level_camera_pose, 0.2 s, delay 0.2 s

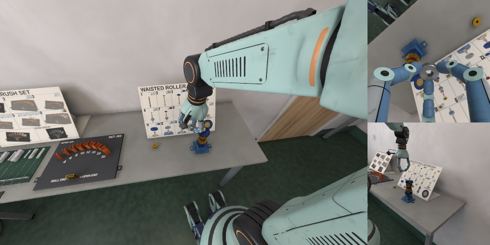R 34 401 317, -5 100 6, -55 -8 83, 27, tips 0 -20 147, 19 11 146, -19 11 146. Base. Camera 634, 0 77 64, 100 0 0
R509600329495600506445492583027t500500500i500500500m500500500 B500500500

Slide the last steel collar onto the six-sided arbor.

R523600335500600500441500581012t500506498i493496497m507494497
